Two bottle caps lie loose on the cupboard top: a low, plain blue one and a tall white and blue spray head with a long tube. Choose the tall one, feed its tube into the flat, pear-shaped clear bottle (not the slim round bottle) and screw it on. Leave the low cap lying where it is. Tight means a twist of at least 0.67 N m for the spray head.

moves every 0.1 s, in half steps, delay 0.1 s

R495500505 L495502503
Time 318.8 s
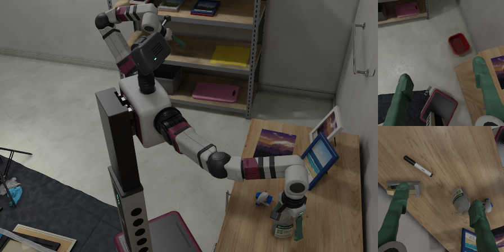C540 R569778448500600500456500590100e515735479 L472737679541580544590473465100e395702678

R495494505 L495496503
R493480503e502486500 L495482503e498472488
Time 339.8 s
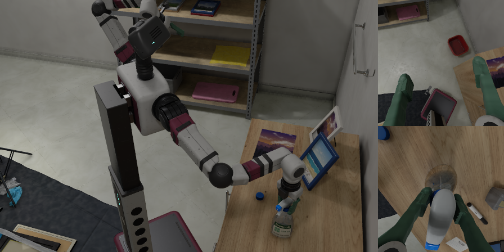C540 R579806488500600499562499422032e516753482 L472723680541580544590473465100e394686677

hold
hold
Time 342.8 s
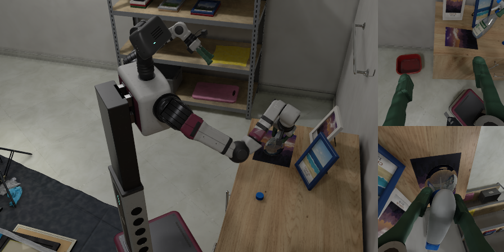C540 R588797581498590543418474550032e536774533 L520764685571564469486470406100e428757702

R507492601497418459500 L548566478502524478500
R501486600493414460500 L547564473502522478500
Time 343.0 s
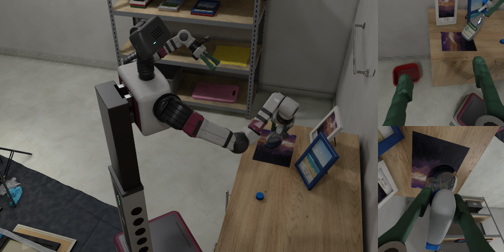C540 R589797593498591541403488522032e537773545 L526772683573557462474471408100e433767698

R496480597489410460500 L548564470502520478500
R486474593486408461500 L546564465502518478500
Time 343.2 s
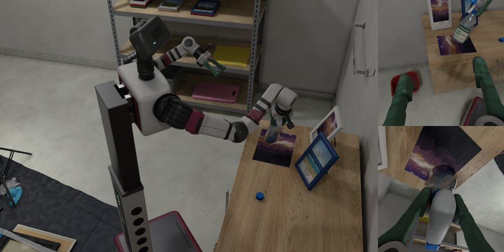C540 R589795604499593537401503488032e537770557 L532779680574551455464474410100e438775692

R477468587484406465500 L547562461502516476500
R470462580481404468500 L546558457504516476500
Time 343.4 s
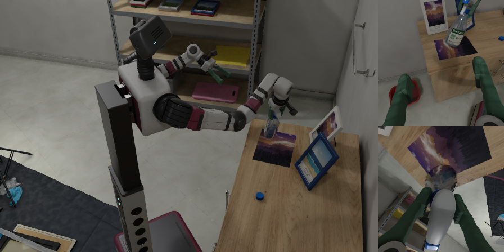C540 R588793615500595531413515454032e536764569 L538787676574545451456478413100e442781686

R465460573480404472500 L545556453506514479500
R460458568480404474500 L547552449506512477500
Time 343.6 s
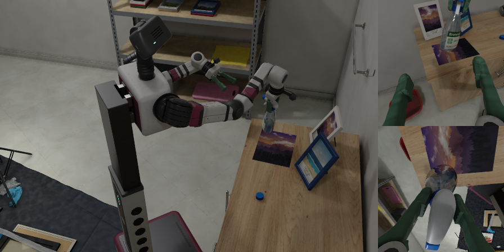C540 R585788624501597523437518424032e534757579 L543793671575539446449483416100e447786679

R455456563480404476500 L550546446506512475500
R454458555479412480500 L552536442509512473500
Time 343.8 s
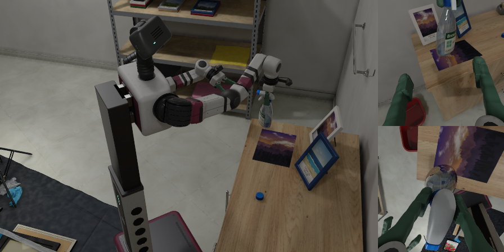C540 R580784631503599515471515405032e531750587 L549799665576533443443489418100e452789673

R457462548482422485500 L557526441513510474500
R468472533487442492500 L561510441512508478500
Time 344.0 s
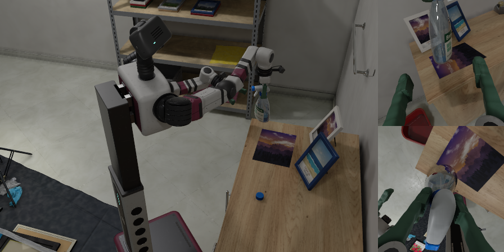C540 R576780638506600508504508400032e527743593 L555803659576527441439498421100e457791667

R479482517493464495500 L563498442509506483500
R487490504496482497500 L560496445
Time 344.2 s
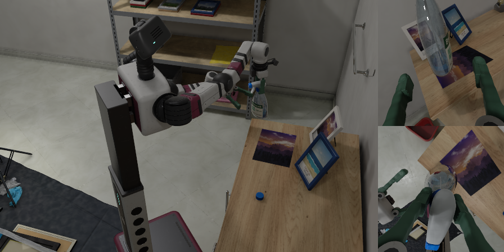C540 R573777641508600504524503403032e524737597 L563804652576523439437506423100e464790663

L552496454502500498482
L541496464
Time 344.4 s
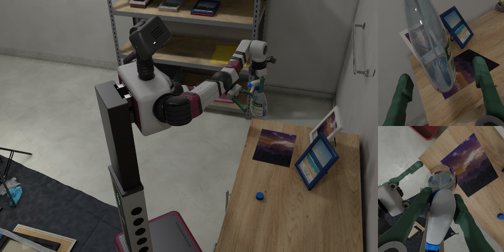C540 R572776642508600504529501404032e523735599 L570804647576522439436509423100e470787659

L531496471
L522496477
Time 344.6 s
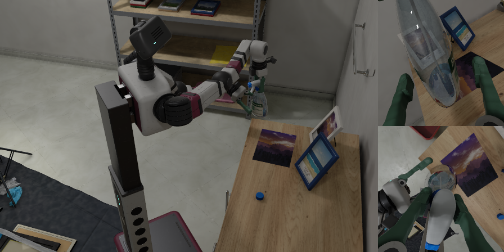C540 R573776642508600504528501404032e523735599 L574803643576522439436509423096e475785657

L515496482500498500460
L506498489500500500460
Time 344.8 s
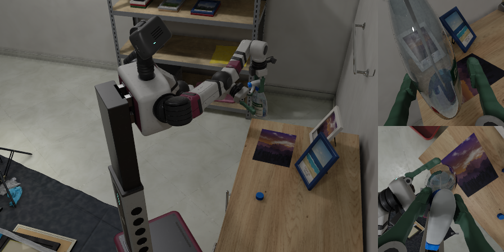C540 R572776642508600504528501404032e523735599 L577803641576522439436509423080e478783655

L499498496500500500460
L496498499500500500460
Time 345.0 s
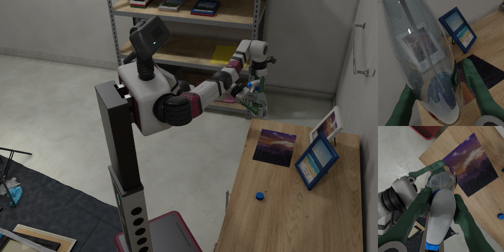C540 R572776642508600504528501404032e523735599 L578803640576522439436509423062e479782655

R496500497 L496498499500500500460
L496498499500500500490
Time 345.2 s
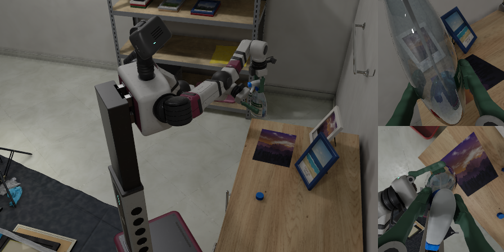C540 R572776642508600503528501404032e523734599 L578803640576522439436509423056e479782655

L496498499500500500490
L496498497500500500490
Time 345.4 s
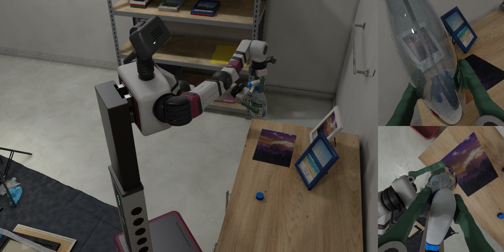C540 R572776642508600503528501404032e523735599 L578803640576522439437509423055e479782655

hold
hold
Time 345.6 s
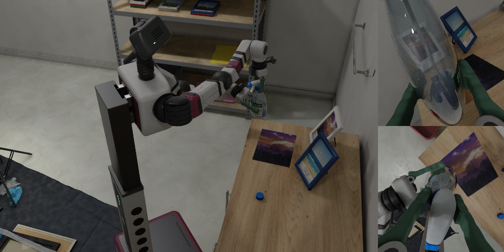C540 R572776642508600504528501404032e523735599 L578803640576522439437509423055e479782655

L494498499
hold
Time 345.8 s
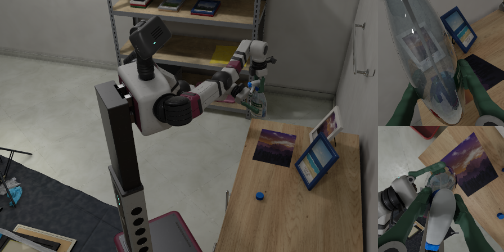C540 R572776642508600504528501404032e523735598 L578803640576522439437509423054e479782655

hold
R496498497
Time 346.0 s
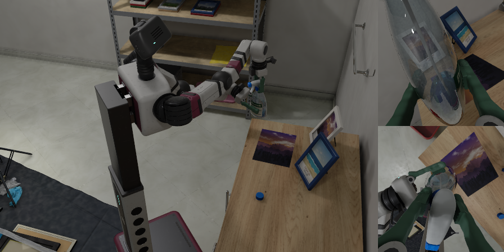C540 R572776642508600504528501404032e523735598 L578803640576522439437509423054e479782655

hold
hold
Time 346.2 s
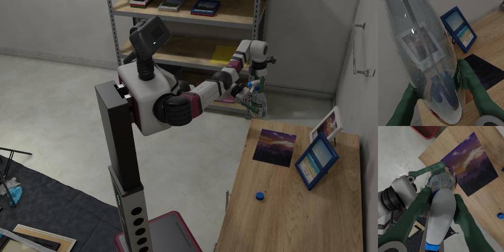C540 R572776642508600504528501404032e523735598 L578803640576522439437509423054e479782655

R496498497502522498500
R496498497504548501500
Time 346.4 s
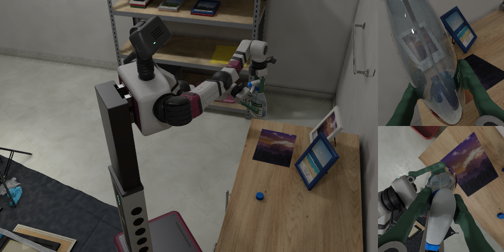C540 R572776642508600504526501403032e523735599 L578803640576522439437509423054e479782655

R496500497508572501500
R496500497510590502500
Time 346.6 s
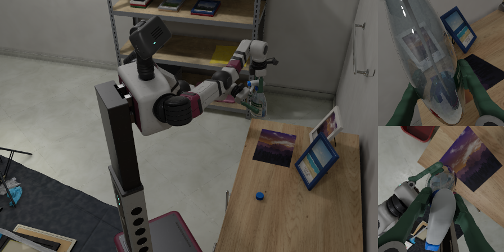C540 R572776642508600503504503400032e523734599 L578803640576523439436508423054e479782655

R496498497510596504500
R496498497510598504500
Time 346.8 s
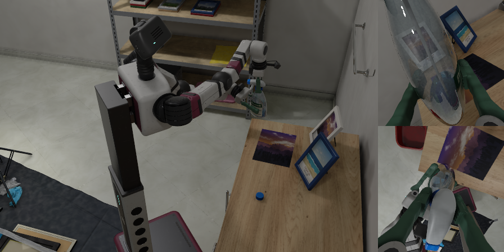C540 R572776642508600504468506405032e523735598 L578803640576523439436509423054e479782655

R496498499510598502500
R496498499510598502500
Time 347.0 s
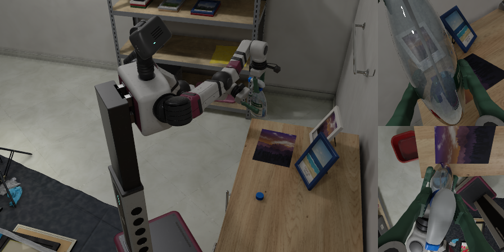C540 R572776641507600503435507424032e524735598 L578803640576523440436509423054e479782655

R496498499510598502500
R496498499510598502500
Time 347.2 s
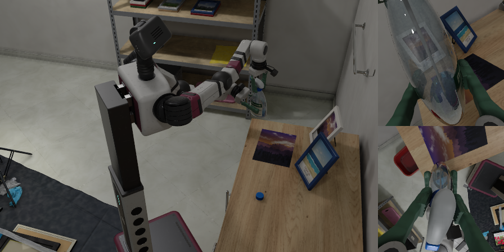C540 R572776642507600503412508453032e523735598 L578803640576522439436509423054e479782655

R498500498510598502500 L496498497
R498500498510598502500
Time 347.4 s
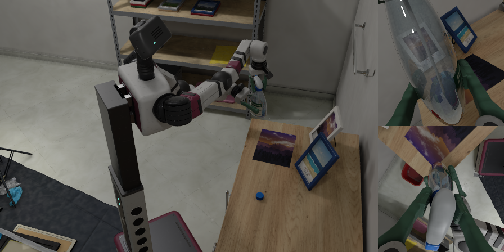C540 R572776642507600504401508489032e523735598 L578803640576522439437509423054e479782655

R498498498510600500500
R496498499510600500500
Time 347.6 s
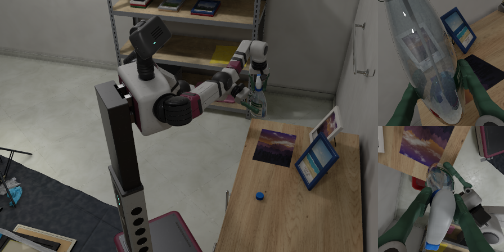C540 R572776642507600504404506526032e524735598 L578803640576522438436508424054e479782655

R496500497508602503500
R494500497507600505500
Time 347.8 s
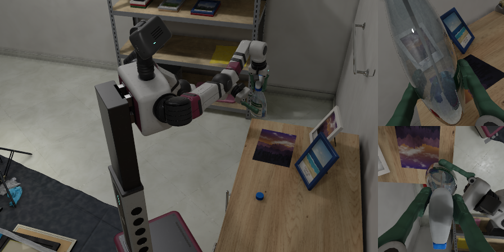C540 R572776642509599505419504559033e523737598 L578803640575523438435508425054e480781655

R494500497508584503500
R494500497506566501500
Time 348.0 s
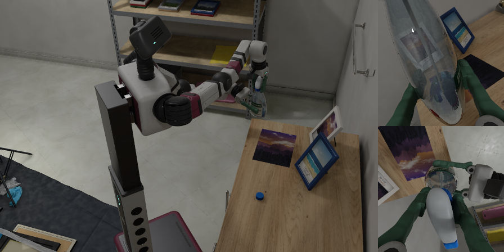C540 R572776642509600504444502583033e523736598 L577803640574523437434508425054e480782655

R497500495506540503500
R497500495504520503500
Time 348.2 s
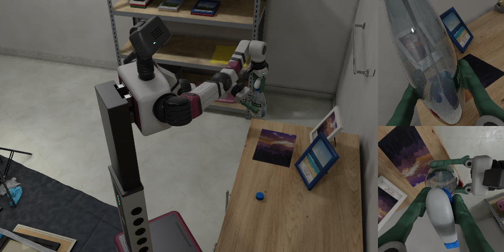C540 R572776642510599504459500591032e523737599 L577803640574523437434508426055e480781656

hold
hold
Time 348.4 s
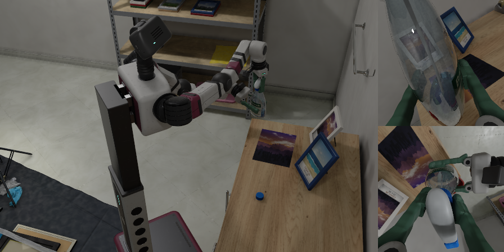C540 R572776642509599504462499593032e523737598 L578803640574523437434507425054e480781656

hold
L498498500501494496524
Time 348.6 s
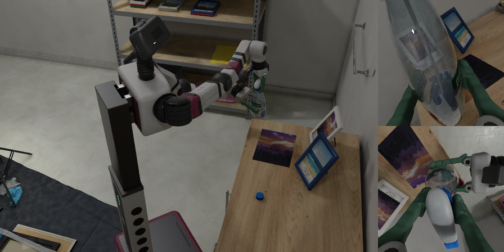C540 R572776642509599504462499593032e523737598 L578803640574523437434507425054e480781655

hold
hold
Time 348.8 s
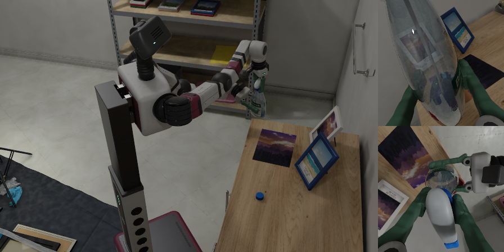C540 R572776642509599504463499593032e523737598 L578803640574523437434507425054e480781655

hold
hold
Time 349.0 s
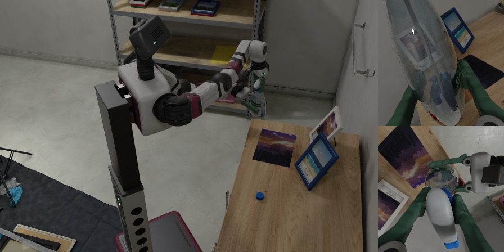C540 R572776642509599504463499593032e523737598 L578803640574523437434508425055e480781655

L496500499
hold
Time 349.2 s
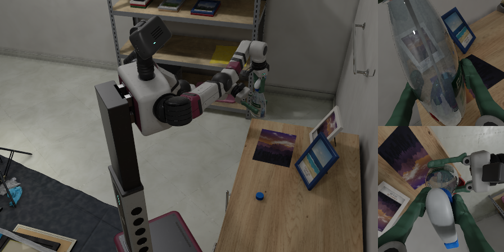C540 R573777642509600504465499594032e523736598 L578803640576522438436508424068e480782655

hold
R497498495 L494500501500498500500
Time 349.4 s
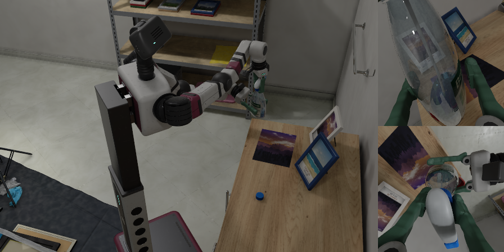C540 R572777642509600504465499594032e523736598 L578803640576522439436509423078e479782655

R508496487504500501500 L486500508
R523498473510504502500 L475500518
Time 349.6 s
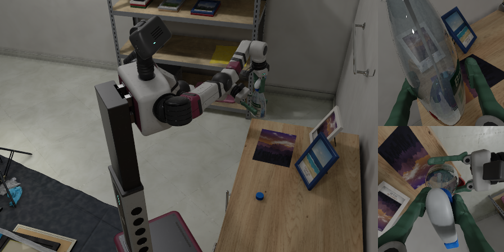C540 R573777642509600505465499594032e523736598 L577803640577522440437508423078e479783655

R538506456518508503500 L458500529
R551516440522508504500 L449500538
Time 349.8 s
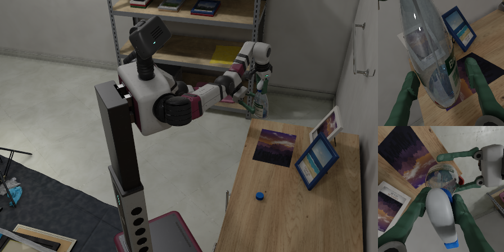C540 R577777638508599510467493594032e526739596 L574803643577522440437508423078e476784656

R553526428523508506500 L447502540
R546536419523510508500 L449502536
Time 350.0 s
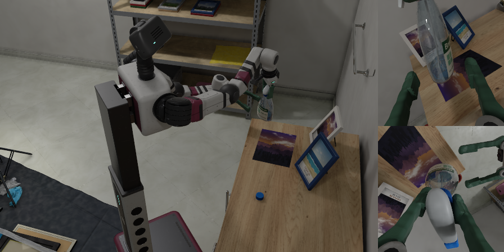C540 R583779631506598518470484594032e531745590 L568803648577522440437509423078e471787658

R537540413521510506500 L461500528
R528540409517508505500 L475498516
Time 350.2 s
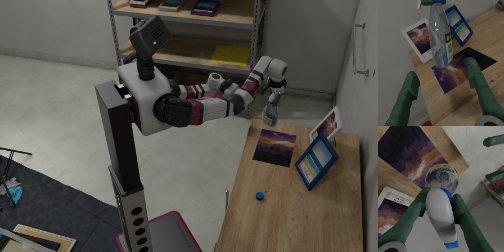C540 R588784622504596527475475593032e535753581 L563804652577522440437508423078e467789661

R518538406515508507500 L487498506
R510536404515506507500
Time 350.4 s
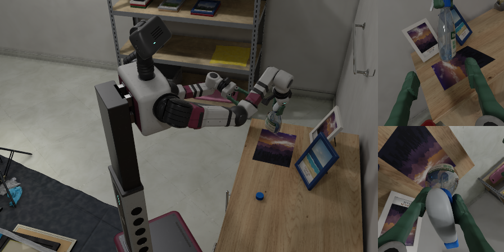C540 R591788612503594533478468592032e538760571 L561804654577522440437509423078e464790662

R501532401513504506500
R493526399509504506500
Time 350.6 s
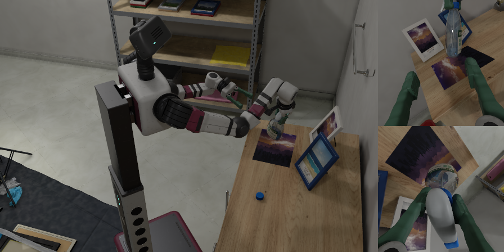C540 R592792601501592539481462591032e539766560 L561804653577522440437508423078e464790662

R485518398505504505500
R479512397503502507500
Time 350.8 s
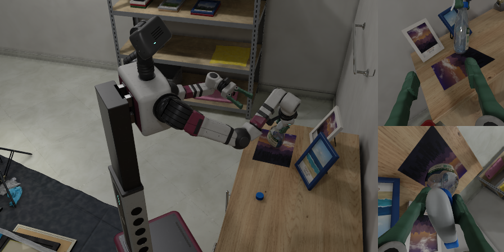C540 R592795590500591542483459590032e538771549 L562804653576522439437508423078e464790662

R475506396501502506500
R475502396497502506500 L496500499
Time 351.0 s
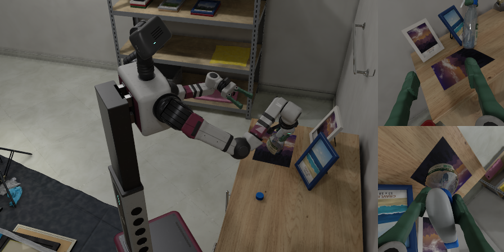C540 R589796578498591542485458589032e537773537 L561804653576522439437508423078e464790662

R477498395493504507500
R482496393491506507500
